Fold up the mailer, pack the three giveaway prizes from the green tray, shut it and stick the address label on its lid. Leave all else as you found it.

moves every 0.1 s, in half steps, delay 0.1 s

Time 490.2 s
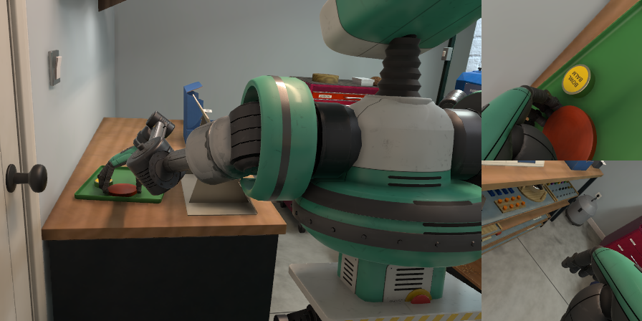C516 R617570525506600503449500586096t515488623i521605625m504606626r487607622l472603603e691526446 L422604536500600493600501507078t515498625i521405625m504406625r487413622l472410609e462559457

L500488500
L499468499
L500450497500502500500
L502438490500514500500e473484479
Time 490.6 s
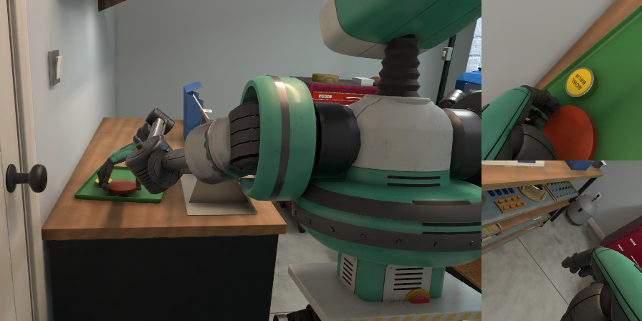C516 R617570525506600503449500586096t515488623i521605625m504606626r487607622l472603603e691526446 L421599536500600493600500507078t516498625i521405625m503406625r487413622l472411609e461558457

L504440480500524500500
L504454475499532499500
L504468475499534499500
L505478476500534500500
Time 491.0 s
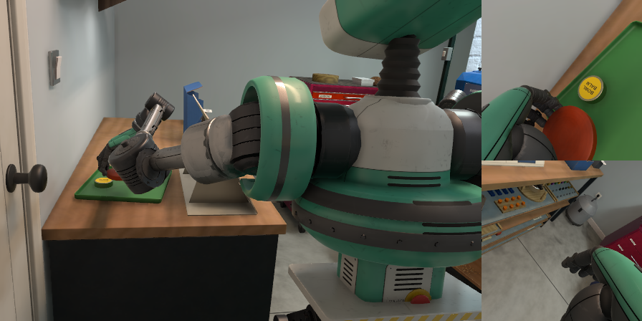C516 R617570525506600503449500586096t515488623i521605625m504606626r487607622l472603603e691526446 L422589532499600493599500486078t516498625i521405625m503406625r487413622l472411609e453557448

L505482476501534499500
L505486476500534497500
L504488478500532500500
L502494485500522500500
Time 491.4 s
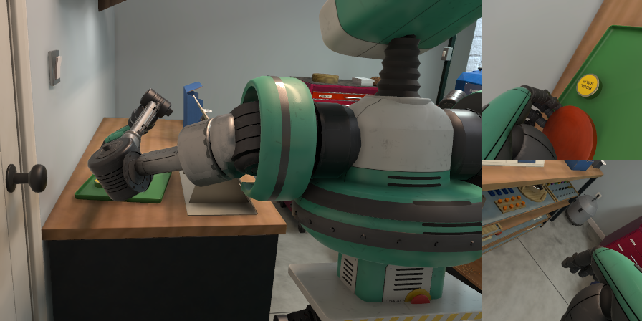C516 R617570525506600503449500586096t515488623i521605625m504606626r487607622l472603603e691526446 L423586527497600494593500463078t516498625i521405625m503406625r487413622l472411609e447556437

L502498493
hold
hold
L506498483500514500500
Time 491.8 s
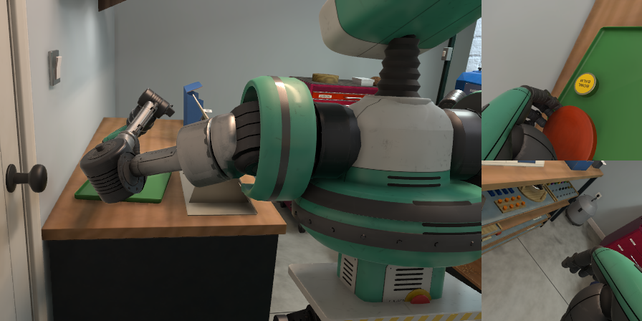C516 R617570525506600503449500586096t515488623i521605625m504606626r487607622l472603603e691526446 L424586527497600494591500459078t516498625i521405625m503406625r487413622l472411609e446556435

L516498467500532500500
L519498456500540500500e468470424
L520498454500540500500
L522498456499540499500
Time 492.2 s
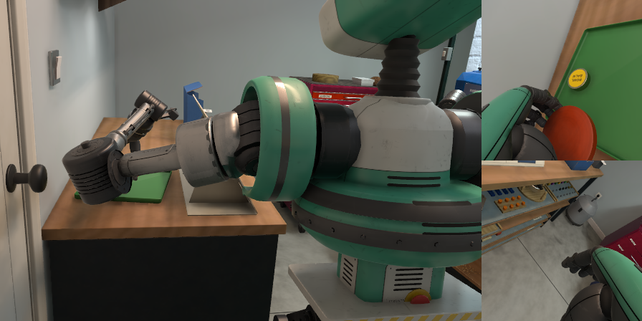C516 R617570525506600503449500586096t515488623i521605625m504606626r487607622l472603603e691527446 L427586519495600495578501438078t516498625i521405625m503406625r487413622l472411609e441551422

L522498458500542497500
L520498460501542499500
L520498457500540500500
L522498456499540499500t502448489i499534498r502506499
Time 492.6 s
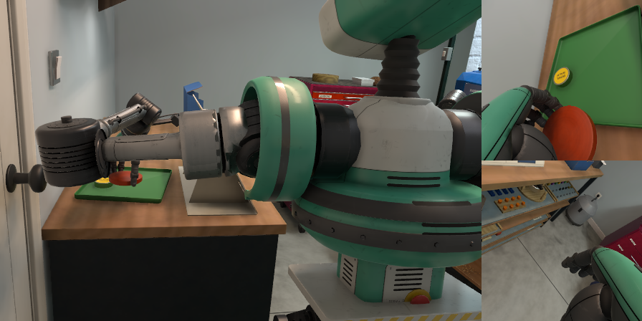C516 R617570525506600503449500586096t515488623i521605625m504606626r487607622l472603603e691527446 L432586510493600496557501418078t516498625i521405625m503406625r487413622l472411609e437535407

L520498457500540497500
L520500457500540497500
L519498458500540497500r501505500
L519498458501540499500
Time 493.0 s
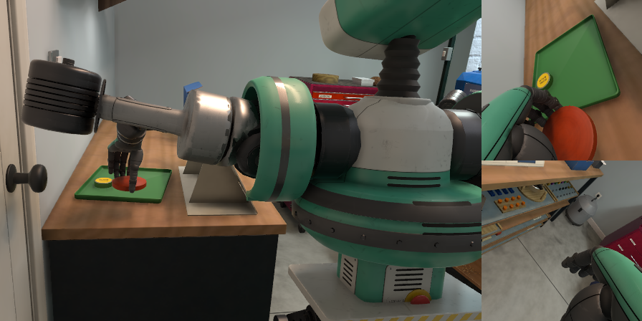C516 R617570525506600503449500586096t515488623i521605625m504606626r487607622l472603603e691527446 L436586502493600498530500405078t516498625i520405625m503406625r487413621l472411609e440514398

L519498458500540500500
L520500457499540499500
L522498458500542497500
L519498458501542499500
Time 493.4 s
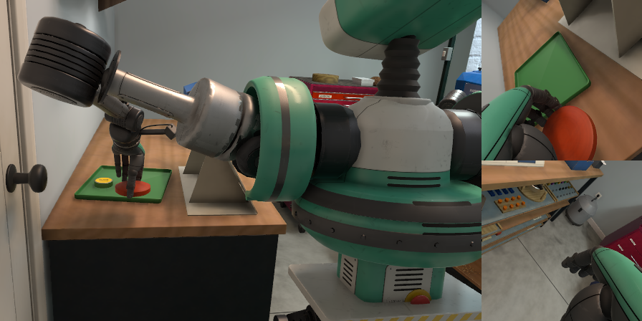C516 R617570525506600503449500586096t515488623i521605625m504606626r487607622l472603603e691527446 L441585492493600500498500400078t515498625i520405625m503406625r487413622l472411609e444504391

L519498461500538500500
L512498475499524499500
L506498492499510499500
hold
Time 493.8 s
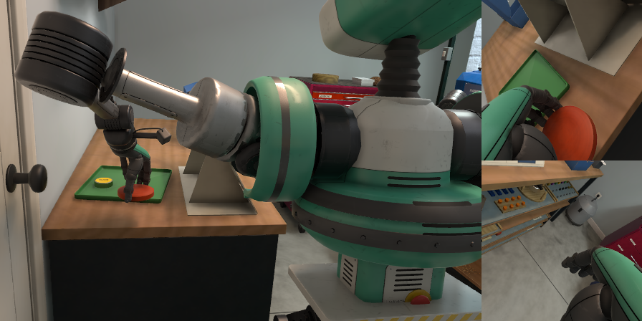C516 R617570525506600503449500586096t515488623i521605625m504606626r487607622l472603603e691527446 L443585488493600501484500401078t515498625i520405625m503406625r487413622l472411609e446504387

L500500500
hold
B500497503
B501492509
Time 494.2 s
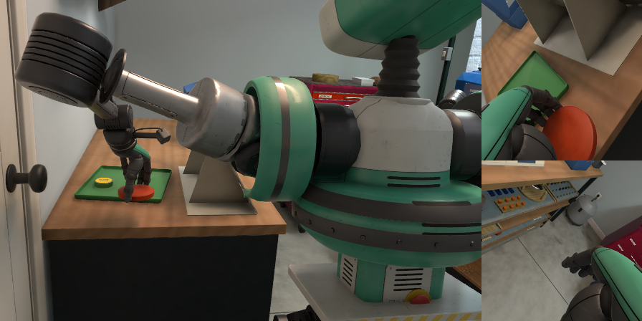C516 R617570525506600503449500586096t515488623i521605625m504606626r487607622l472603603e691527447 L443585487493600501484500401078t515498625i520405625m503406625r487413622l472411609e446504386

B502486517
B502481524
B503475530
B504470536
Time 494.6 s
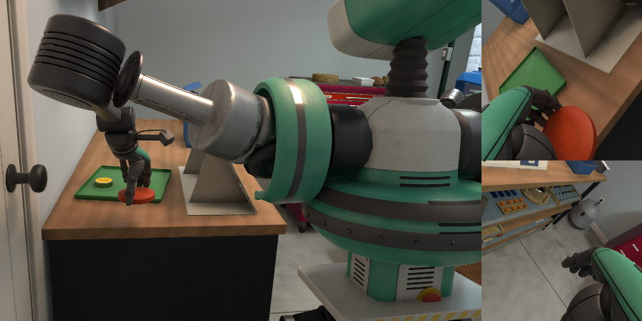C516 R617570530506600504443500582096t515488623i521605625m504606626r487607622l472603603e695527457 L445585482493600501490500400078t515498625i520405625m503406625r487413622l472411609e455504381

B505464543
B506460549
B507455555
B507451560
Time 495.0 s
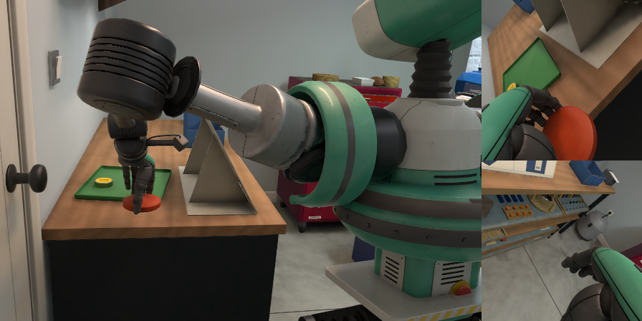C516 R615570541505600505433500574096t515488623i521605625m504606626r487607622l472603603e703527480 L452585470493600500504500400078t515498625i520405625m503406625r487413622l472411609e475504372

B508447565
B509444569
B510440573
Lt501448489r502506500 B510437577
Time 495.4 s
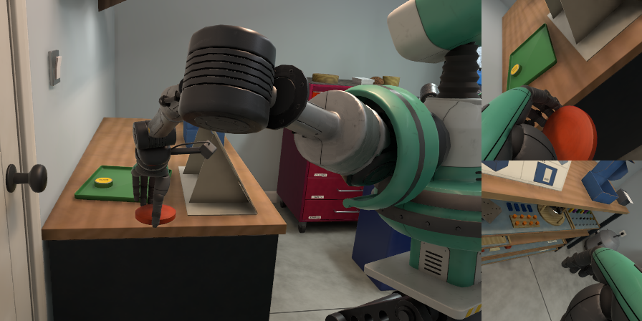C516 R610570557504600505419500559096t515488623i521605625m504606626r487607622l472603603e708527514 L464585454493600499524500403078t515498625i520405625m503406625r487413622l472411609e506504363

B511435580
B512433582
B512431584
Lr501508500 B512431585
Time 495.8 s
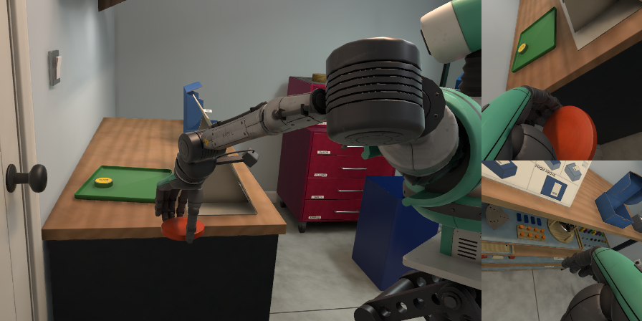C516 R600570574503600506408500538096t515488623i521605625m504606626r487607622l472603603e706527555 L482585440494600497546500411078t515498625i520405625m503406625r488413622l472411609e545504361

L500500503 B513430586
B513430586
B512430586
B512432584
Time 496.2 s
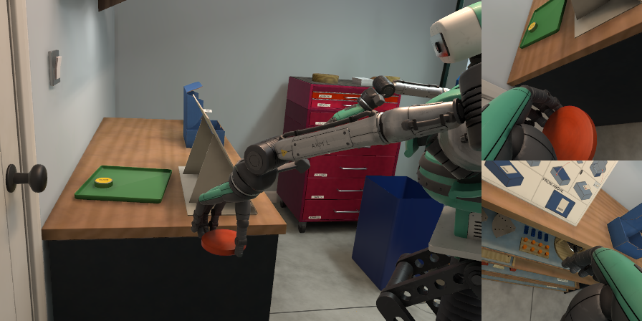C516 R583570590501600507401500511096t515488623i521605625m504606626r487607622l472603603e692527596 L507585429495600495569500427078t515498625i520405625m503406625r488413622l472411609e584504368

B512433583
B511434581
B511436578
B510439574
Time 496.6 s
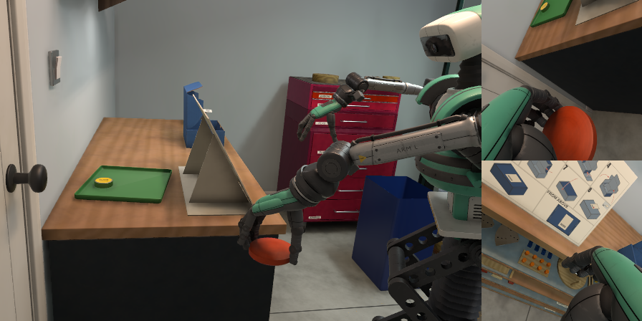C516 R569570599499600507400500491096t515488623i521605625m504606626r487607622l472603603e671527631 L527585425496600495582500443078t515498625i520405625m503406625r488413622l472411609e619504384

B510443570
B508446566
B508450562
B507454557
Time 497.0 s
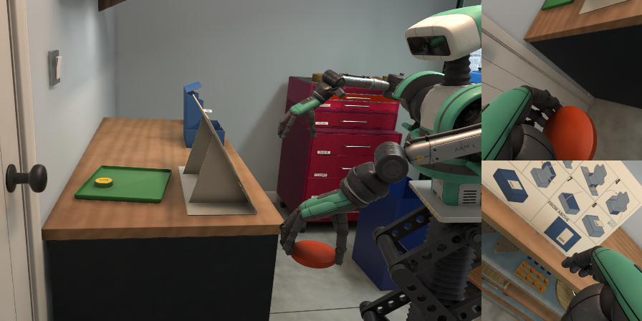C516 R553570604498600506404500472096t515488623i521605625m504606626r487607622l472603603e647527655 L545585426497600494592500460078t515498625i520405625m503406625r488413622l472411609e644504404

B506458551
B505463545
B504468539
B503474532
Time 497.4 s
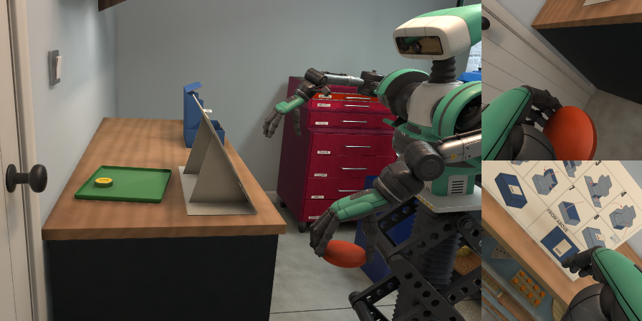C516 R542570606497600506409500459096t515488623i521605625m504606626r487607622l472603603e628527669 L558585428498600493596500472078t515498625i520405625m503406625r488413622l472411609e659504419

B502479525
B502485519
B501490512
hold
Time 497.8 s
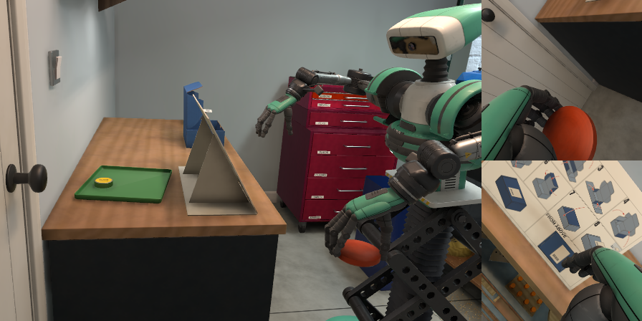C516 R537570606497600506411500454096t515488623i521605625m504606626r487607622l472603603e619527675 L564585430499600493598500478078t515498625i520405625m503406625r488413622l472411609e665504427

hold
hold
hold
hold
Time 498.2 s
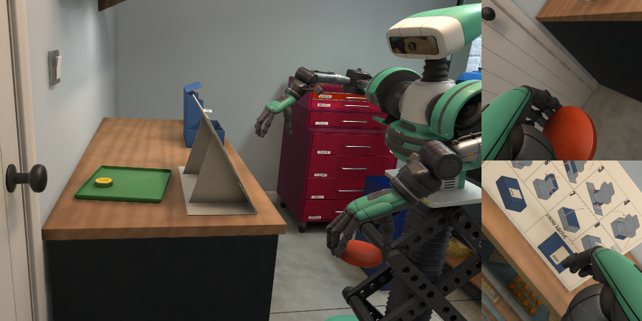C516 R537570606497600506411500454096t515488623i521605625m504606626r487607622l472603603e619527675 L564585429499600493598500478078t515498625i520405625m503406625r488413622l472411609e665504427

hold
B500499500
B500495500
B500489501
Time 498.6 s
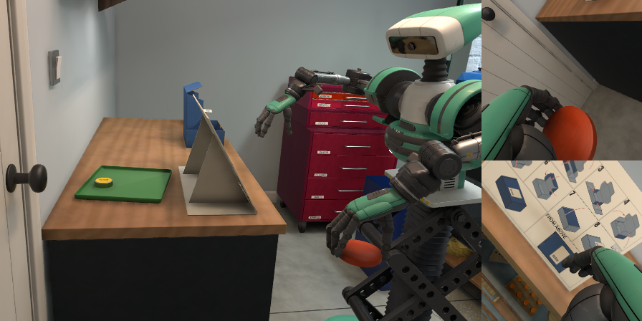C516 R537570606497600506411500454096t515488623i521605625m504606626r487607622l472603603e619527675 L564585430499600494598500478078t515498625i520405625m503406625r488413622l472411609e665504428

B501482501
B501476501
B501470501
B501464502
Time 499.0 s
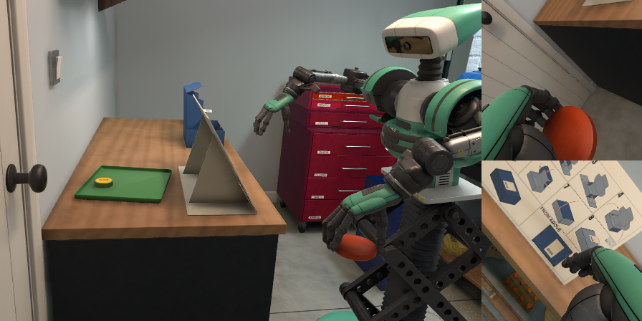C516 R535570615497600506411500454096t515488623i521605625m504606626r487607622l472603603e617527685 L563585439499600494598500478078t515498625i520405625m503406625r488413622l472411609e664504437

B502459502
B502455502
B502450502
B502446503
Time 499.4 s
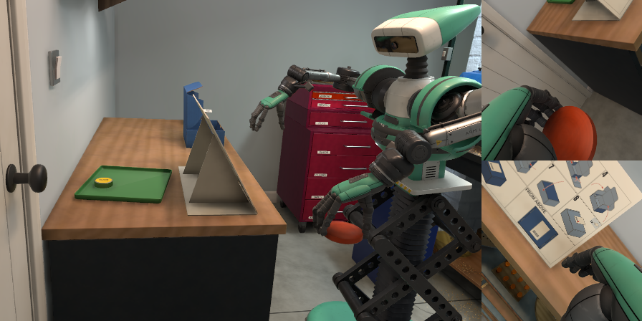C516 R531570635497600506412500453096t515488623i521605625m504606626r487607622l472603603e613527703 L560585459499600494598500479078t515498625i520405625m503406625r488413622l472411609e662504455

B502442503
B502440503
B502437503
B502435503
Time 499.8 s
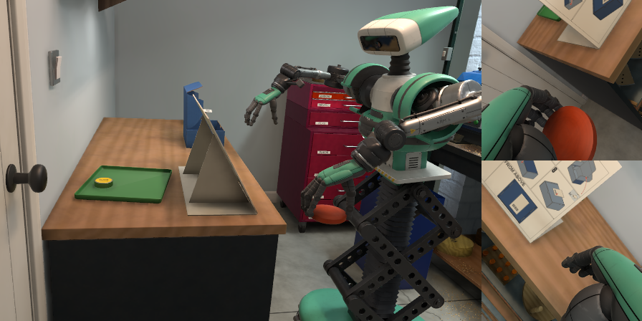C516 R527570656497600506412500452096t515488623i521605625m504606626r487607622l472603603e608527727 L557585481499600493598500480078t515498625i520405625m503406625r488413622l472411609e658504480

B502433503
B503433503
B503432504
Lt502448489r501506500 B503433504
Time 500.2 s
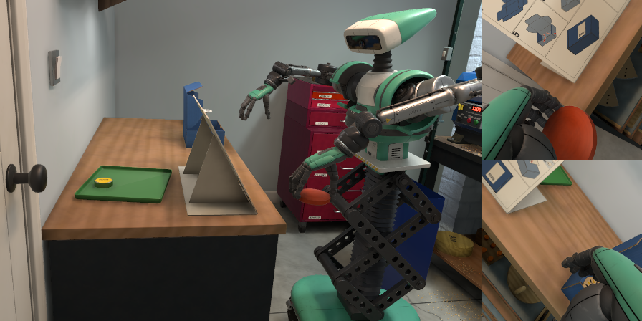C516 R521570683497600506413500451096t515488623i521605625m504606626r487607622l472603603e602527754 L553585508499600493598500481078t515498625i520405625m503406625r488413622l472411609e654504508

B502434503
B502435503
B502437503
Lr501507500 B502440503
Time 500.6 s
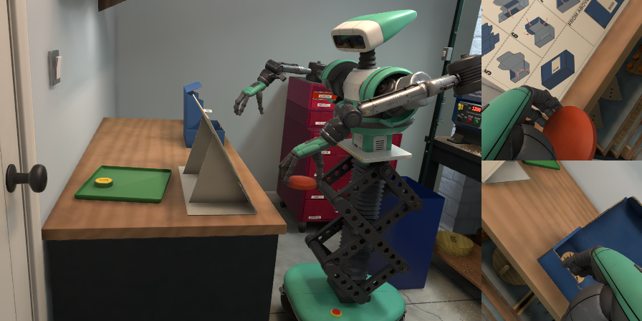C516 R516570709497600506413500451096t515488623i521605625m504606626r487607622l472603603e595527780 L549585534499600493598500482078t515498625i520405625m503406625r487413622l472411609e650504534

B502443502
B502446503
B502451503
B502456502
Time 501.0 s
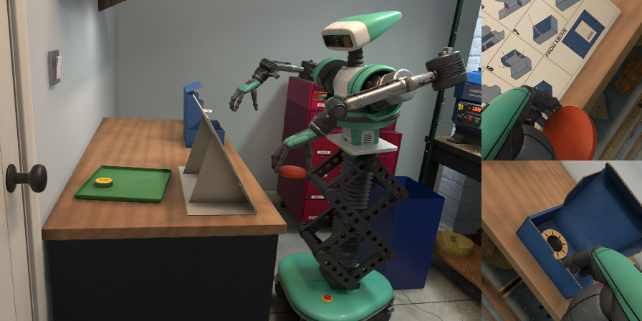C516 R511570730497600506414500450096t515488623i521605625m504606626r487607622l472603603e590527802 L546585555499600493598500483078t515498625i520405625m503406625r487413622l472411609e647504557

B502461501
B501466502
B501471502
B501477501
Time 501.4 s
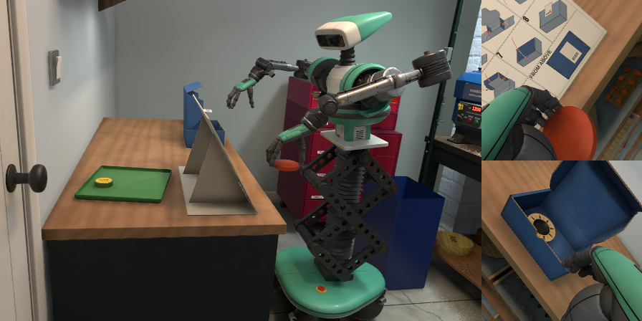C516 R507570744497600506414500449096t515488623i521605625m504606626r487607622l472603603e586527816 L543585569499600493599500483078t515498625i520405625m503406625r487413622l472411609e644504571

B501483500
B500490501
hold
hold
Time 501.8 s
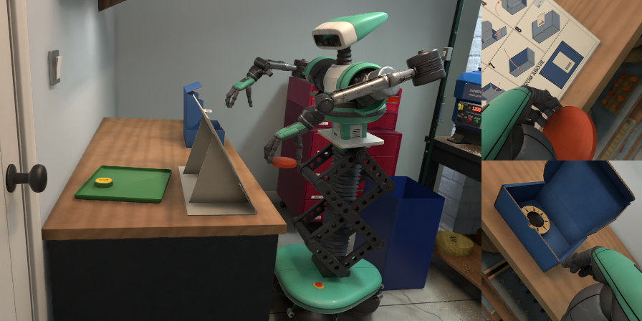C516 R506570748497600506414500449096t515488623i521605625m504606626r487607622l472603603e585527821 L542585574499600493599500483078t515498625i520405625m503406625r487413622l472411609e644504576

hold
hold
hold
hold
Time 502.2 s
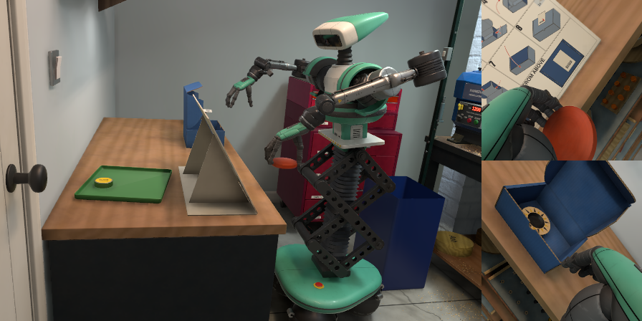C516 R506570748497600506414500449096t515488623i521605625m504606626r487607622l472603603e585527821 L543585573499600493599500483078t515498625i520405625m503406625r487413622l472411609e644504576

hold
hold
L487498539500504500500
L472496582500508500500
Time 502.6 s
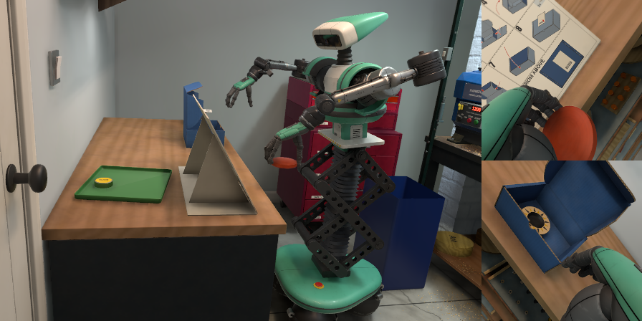C516 R506570748497600506414500449096t515488623i521605625m504606626r487607622l472603603e585527821 L541585578499600494598500481078t515498625i520405625m503406625r487413622l472411609e643504576

L463494605500510500500
L460494602499510501500
L459494600499512501500
L457496599500512500500
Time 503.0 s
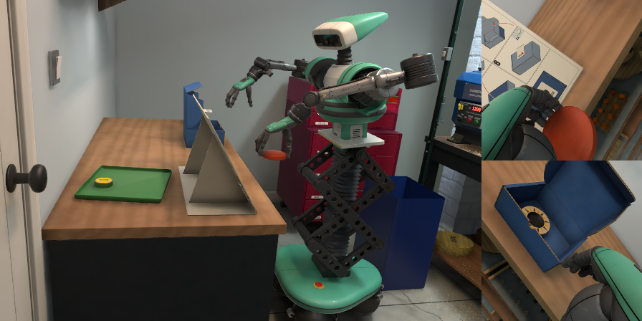C516 R506570748497600506414500449096t515488623i521605625m504606626r487607622l472603603e585527821 L532584600498600493596500473078t515498625i520405625m503406625r487413622l472411609e635510571

L456494597501512501500
L455494593501512501500
L452494593501512501500
L452494596501514501500
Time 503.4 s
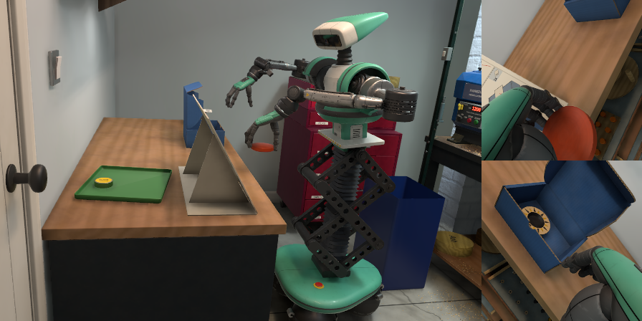C516 R506570748497600506414500449096t515488623i521605625m504606626r487607622l472603603e585527821 L523583619498600494594500466078t515498625i520405625m503406625r487413622l472411609e620543568

L450494600499516501500
L449494601499516501500
L445494597500516500500
L441494592500516500500
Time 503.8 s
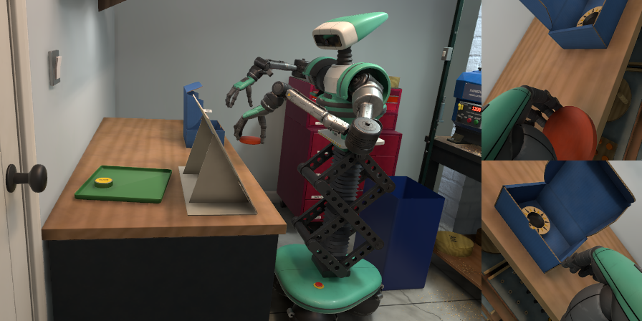C516 R506570748497600506414500449096t515488623i521605625m504606626r487607622l472603603e585527821 L513583637497600494590500457078t515498625i520405625m503406625r487413622l472411609e598563579

L437496588501518501500
L435496586501518501500
L439496591501520501500
L445496594501520501500
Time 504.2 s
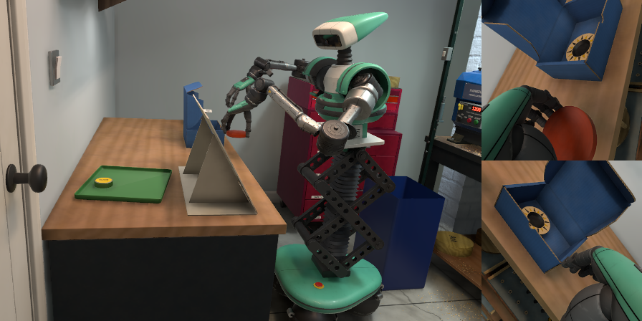C516 R506570748497600506414500449096t515488623i521605625m504606626r487607622l472603603e585527821 L500582656497600494584500445078t515498625i520405625m503406625r487413622l472411609e578567593

L453498597501524501500
L462498600501528501500
L466500602501522501500
L466500602
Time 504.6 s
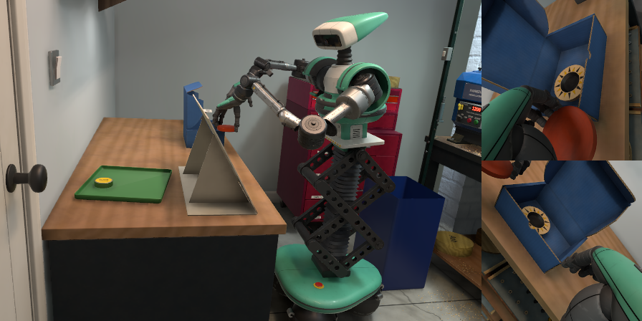C516 R506570748497600506414500449096t515488623i521605625m504606626r487607622l472603603e585527821 L491582676496600495573499432078t515498625i520405625m503406625r487413622l472411609e565566608

L463500602501498501500
L459498600501488501500
L444498587501482501500
L429500571501482501500
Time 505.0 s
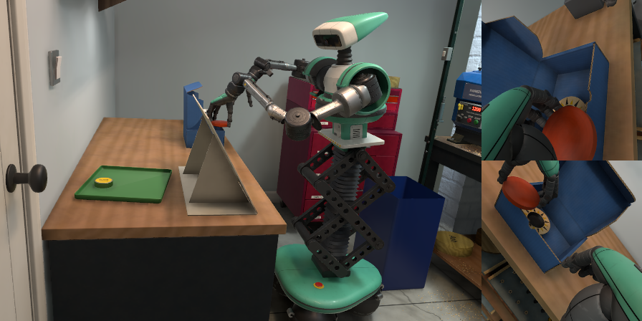C516 R506570748497600506414500449096t515488623i521605625m504606626r487607622l472603603e585527821 L482582697496600494577499436078t515498625i520405625m503406625r487413622l472411609e556562625

L446500542501488501500
hold
L496500498
hold
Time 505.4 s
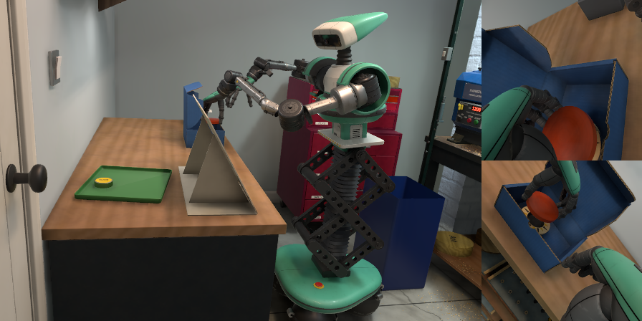C516 R506570748497600506414500449096t515488623i521605625m504606626r487607622l472603603e585527821 L475582702496600494580500440078t515498625i520405625m503406625r487413622l472411609e553558633

L499500496501498501500t503449489i499535497
L482508492
L465520489500500500500
L468540489
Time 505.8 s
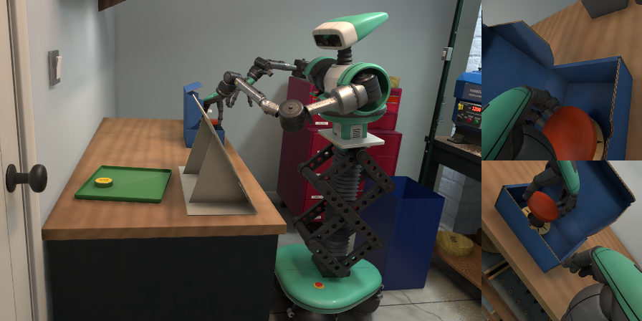C516 R506570748497600506414500449096t515488623i521605625m504606626r487607622l472603603e585527821 L472584701496600494580500440078t516499625i520406625m503406625r487414622l472411609e553558634

L480556493r501505500e504510502
L493562498
L499556499
L500544500
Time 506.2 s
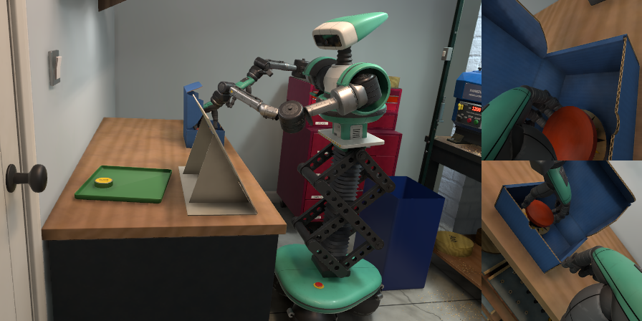C516 R506570748497600506414500449096t515488623i521605625m504606626r487607622l472603603e585527821 L469596700496600494580500440078t516499625i520406625m503406625r487413622l472411609e554561634

L500532500t501458494i500528499m501515499
L500516500t500484500i500510501m500506500r501502500
Lt500501500i500499500m500499500r500499500
L501502499t500501500l500499500
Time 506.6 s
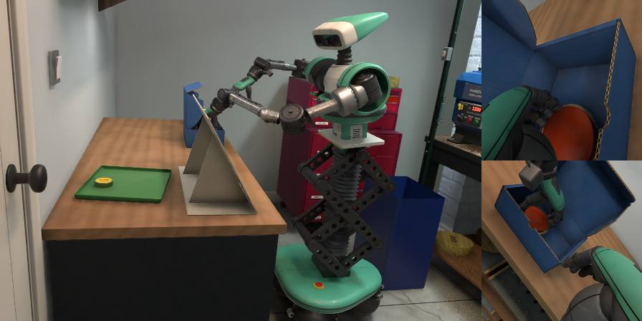C516 R506570748497600506414500449096t515488623i521605625m504606626r487607622l472603603e585527821 L469600700495600494580500440081t516501624i521405625m503406625r487413622l472410609e555563635

Lt500501500i499498500m500498500r500498500l500498499
Lt500501500i500498500m500497500r500497500l500497499
Lt500504500i500495500m500494500r500493500l500493497
Lt500510499i500492499m500487500r500484500l500490496
Lt500511498i500490498m501482498r500485499l499486493
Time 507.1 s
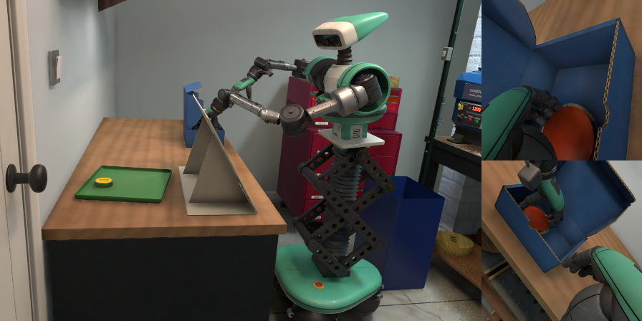C516 R506570748497600506414500449096t515488623i521605625m504606626r487607622l472603603e585527821 L469600700495600494580500440089t516505624i520400625m503402625r487407622l473408608e555563634

Li501494498m501484497r500487498l499488494
Li501497499m501496499
Lm500503501
Lm500505502l500498499
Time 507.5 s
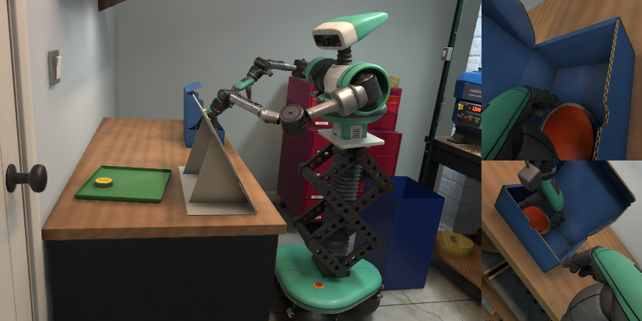C516 R506570748497600506414500449096t515488623i521605625m504606626r487607622l472603603e585527821 L469600700496600494580500440096t516515622i521392623m504388624r487392621l472395602e555563635

hold
Lm500502500
hold
hold
L500466500
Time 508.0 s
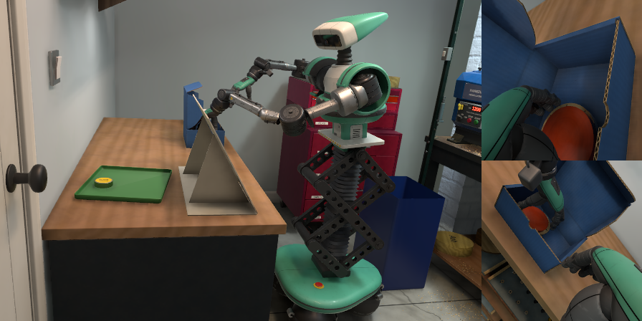C516 R506570748497600506414500449096t515488623i521605625m504606626r487607622l472603603e585527821 L469600700496600494580500440096t516515622i521392623m504392624r487391621l472394601e555563635

L503434500
L517412504
L535416500500502500500
L559442481500508500500
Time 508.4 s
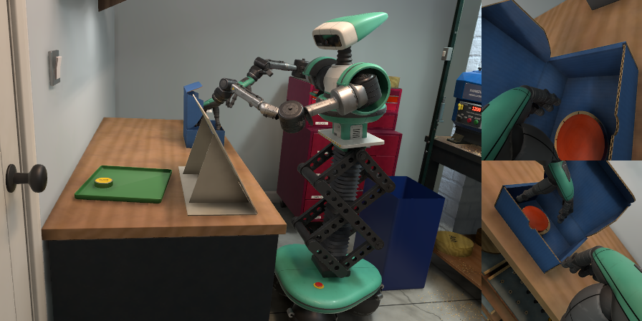C516 R506570748497600506414500449096t515488623i521605625m504606626r487607622l472603603e585527821 L474583700495600495579501439096t516515622i521392623m504392624r487391621l472394601e553559632

L576478452499514499500
L570498422500516497500e536528410
L552500403501516499500
L541502394
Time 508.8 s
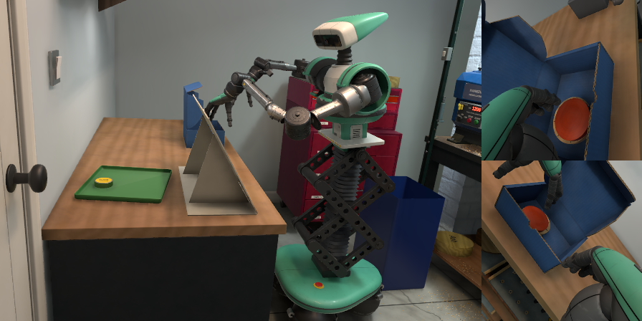C516 R506570748497600506414500449096t515488623i521605625m504606626r487607622l472603603e585527821 L486581687494600495573501432096t516515622i521392623m504392624r487391621l472394601e560564616

L540504393500502497500
L539502391500488497500
L540502393499476499500t500496501i500503501m500502501r500502501l500503502
L546502396499474499500t499491502i500508502m500508501r500508501l500507504
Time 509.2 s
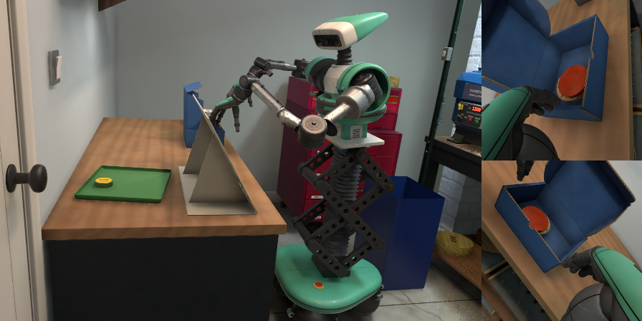C516 R506570748497600506414500449096t515488623i521605625m504606626r487607622l472603603e585527821 L494581665495600495578501437096t516514622i521393623m504392624r487392621l472394601e571567599

L552504400499476499500t499489502i500511502m500511501r500511501l501508505
L561506404500478497500i500508501m500506500r500506500l500503502
L568506408500478497500t500498500i500502500m499500500r500504500l500503501
L569506410499480499500t500491501i500505501m500502500r500502500e595472432
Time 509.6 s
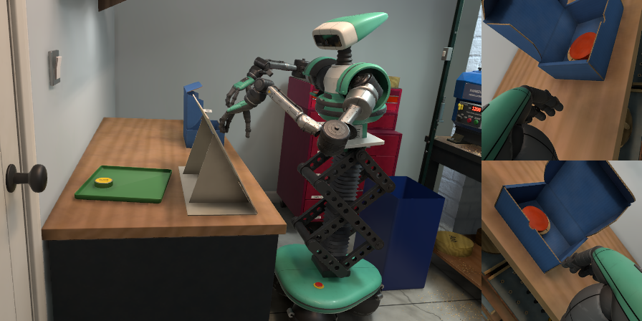C516 R506570748497600506414500449096t515488623i521605625m504606626r487607622l472603603e585527821 L508582643496600494588501452087t515503624i521403625m504400625r487402621l472403606e588566585

L568506408499480499500t500499500i500501500
L562506405500480497500
L559506405500480497500t500504499
L557506405499480499500
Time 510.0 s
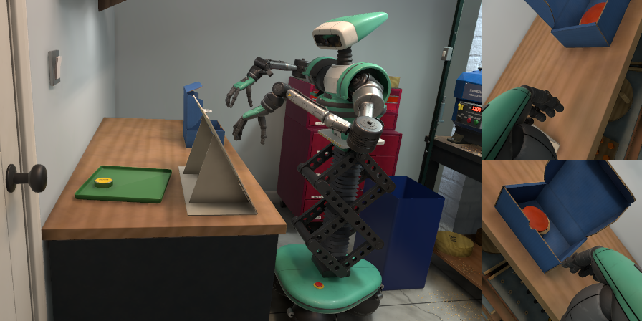C516 R506570748497600506414500449096t515488623i521605625m504606626r487607622l472603603e585527821 L519583626497600494593500463083t515502624i521404625m504403625r487403622l473406607e610555572

L555506406499480499500t500501500
L550504419499484499500
L544502430499488499500e564318504
L540502428500486500500e554350524
